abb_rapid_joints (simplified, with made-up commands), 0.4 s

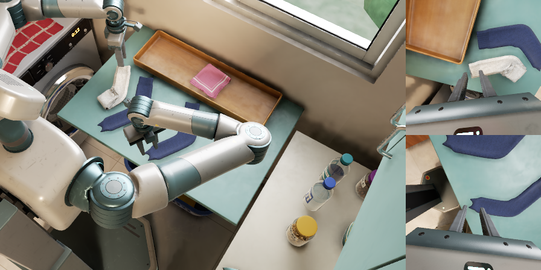R joints 75 31 -93 142 -107 94 -131, 359 -111 929, 1 -1 -100, 88 -48 2, 39. L joints 77 38 -84 94 84 -89 -8, 623 207 923, -7 -4 -100, -89 -45 7, 34. Torso joints 762. Base. Camera -98 -544 2205, 42 21 -88, 53 -85 5
T_ROB_R: MoveAbsJ [75.2,31.3,-93.0,142.1,-106.8,94.5,-130.7], v10, fine, tool0;
T_ROB_R: g_MoveTo 38.6;
T_ROB_L: MoveAbsJ [76.8,37.7,-84.1,94.0,83.5,-88.9,-7.6], v10, fine, tool0;
T_ROB_L: g_MoveTo 34.4;
Set_torso [762.1];
Set_base [0.0,0.0,0.0];

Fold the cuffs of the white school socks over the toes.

T_ROB_R: MoveAbsJ [75.3,31.2,-93.0,142.1,-106.7,94.5,-130.7], v10, fine, tool0;
T_ROB_L: MoveAbsJ [75.8,37.7,-84.3,93.7,82.7,-88.0,-7.4], v20, fine, tool0;
Set_base [0.1,-0.1,0.0];
